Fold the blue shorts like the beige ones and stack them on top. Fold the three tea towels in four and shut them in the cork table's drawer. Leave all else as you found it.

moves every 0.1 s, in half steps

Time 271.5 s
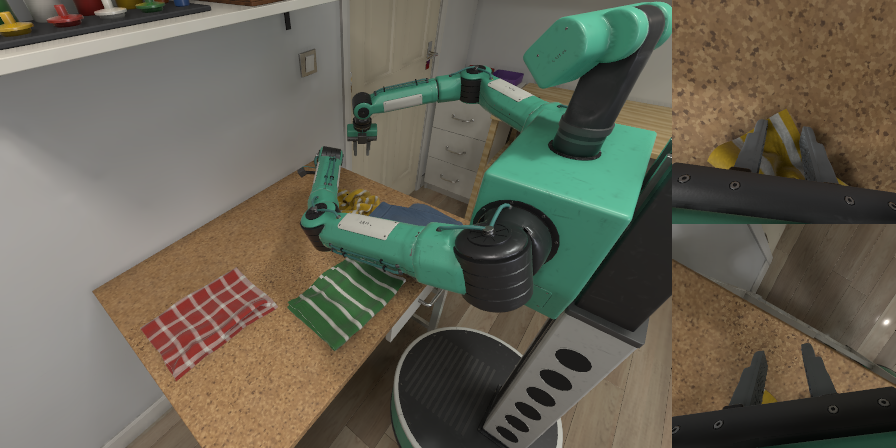C541 R517666544500598521600500497037e610596526 L477694493479598502510500599035e488633400

L469506492
L457506489
L454506486500498500500
L454506486500496500500
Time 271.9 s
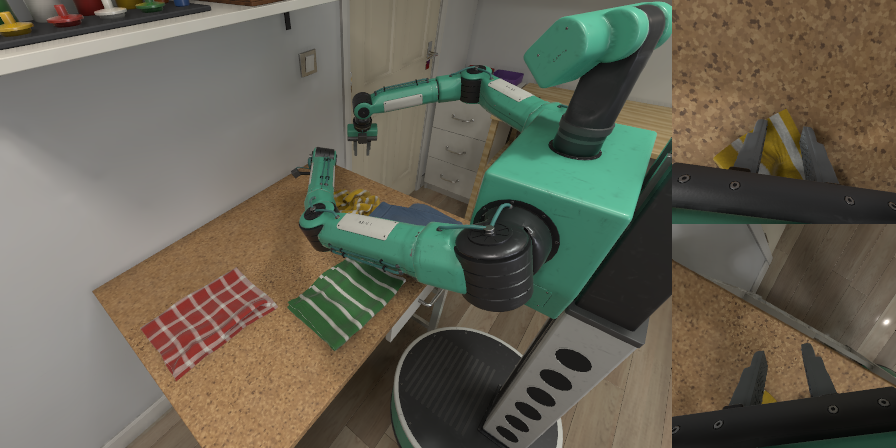C541 R517667544500598521600500497037e610596526 L471694493480598502510500600035e487633399

L456506486
L457506489499498502500
L456506486499498502500e497490503
L456506486499496502500
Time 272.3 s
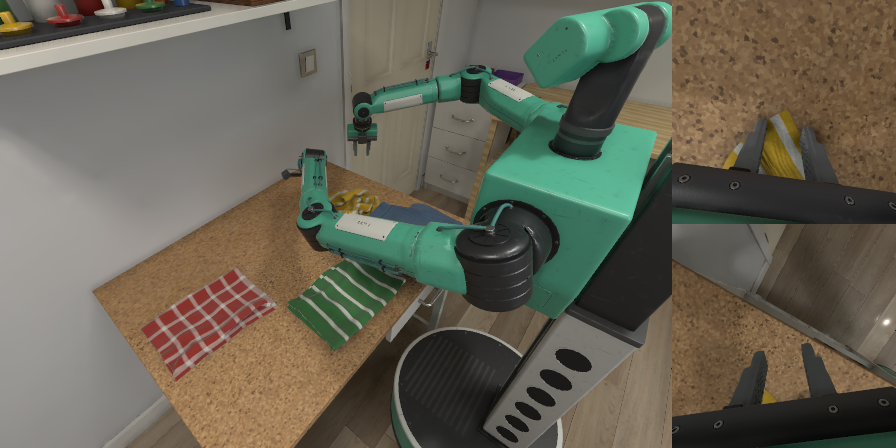C541 R517666544500598521600500497037e610596526 L463694491480598502508500600035e486631398

L456506486
L470506490
hold
hold
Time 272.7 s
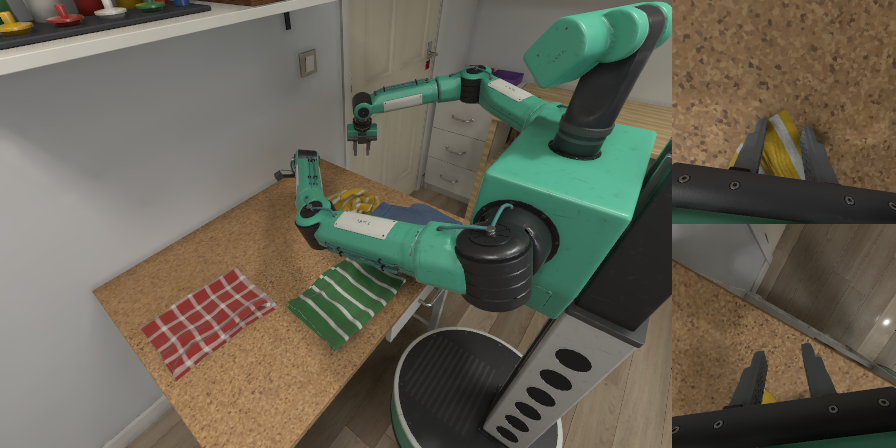C541 R517666544500598521600500497037e609596526 L458694490480598502507500600035e485630398

hold
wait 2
L495496495
L499488496
L504488493
